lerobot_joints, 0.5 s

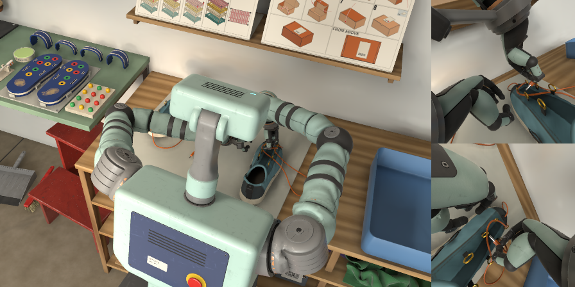R joints 110 26 -94 70 113 -98 91, 582 -27 110, -34 -31 -89, 94 -2 -35, 0, tips 18 30 91, 16 45 91, 5 38 52. L joints 72 53 -68 114 38 -68 122, 575 51 97, 24 -44 -87, -97 -6 -24, 5, tips 14 -26 91, 15 -53 92, 6 -36 62. Torso joints 166. Base. Camera -447 -247 1123, 66 28 -70, 43 -90 5
{"right_j1.pos": 109.8, "right_j2.pos": 26.0, "right_j3.pos": -94.2, "right_j4.pos": 70.3, "right_j5.pos": 112.6, "right_j6.pos": -98.1, "right_j7.pos": 91.0, "right_grip.pos": 0, "right_thumb_x.pos": 17.7, "right_thumb_y.pos": 30.4, "right_thumb_z.pos": 91.2, "right_index_x.pos": 15.8, "right_index_y.pos": 44.5, "right_index_z.pos": 91.4, "right_middle_x.pos": 5.5, "right_middle_y.pos": 38.2, "right_middle_z.pos": 52.5, "left_j1.pos": 71.9, "left_j2.pos": 52.5, "left_j3.pos": -68.0, "left_j4.pos": 114.1, "left_j5.pos": 38.4, "left_j6.pos": -67.7, "left_j7.pos": 121.8, "left_grip.pos": 7, "left_thumb_x.pos": 14.4, "left_thumb_y.pos": -26.3, "left_thumb_z.pos": 90.6, "left_index_x.pos": 14.9, "left_index_y.pos": -52.6, "left_index_z.pos": 92.0, "left_middle_x.pos": 5.6, "left_middle_y.pos": -36.1, "left_middle_z.pos": 62.1, "t1.pos": 166.1, "forward.pos": 0.0, "left.pos": 0.0, "turn_left.pos": 0.0}

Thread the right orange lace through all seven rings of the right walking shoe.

{"right_j1.pos": 110.4, "right_j2.pos": 22.4, "right_j3.pos": -96.6, "right_j4.pos": 67.7, "right_j5.pos": 113.3, "right_j6.pos": -101.6, "right_j7.pos": 92.0, "right_grip.pos": 0, "right_thumb_x.pos": 17.2, "right_thumb_y.pos": 40.3, "right_thumb_z.pos": 85.3, "right_index_x.pos": 17.8, "right_index_y.pos": 36.4, "right_index_z.pos": 86.2, "right_middle_x.pos": 5.5, "right_middle_y.pos": 38.2, "right_middle_z.pos": 52.6, "left_j1.pos": 71.2, "left_j2.pos": 54.9, "left_j3.pos": -67.6, "left_j4.pos": 114.9, "left_j5.pos": 38.3, "left_j6.pos": -65.8, "left_j7.pos": 120.7, "left_grip.pos": 7, "left_thumb_x.pos": 14.5, "left_thumb_y.pos": -25.7, "left_thumb_z.pos": 90.6, "left_index_x.pos": 15.4, "left_index_y.pos": -52.5, "left_index_z.pos": 92.0, "left_middle_x.pos": 5.5, "left_middle_y.pos": -36.6, "left_middle_z.pos": 61.7, "t1.pos": 166.1, "forward.pos": 0.0, "left.pos": 0.1, "turn_left.pos": 0.0}
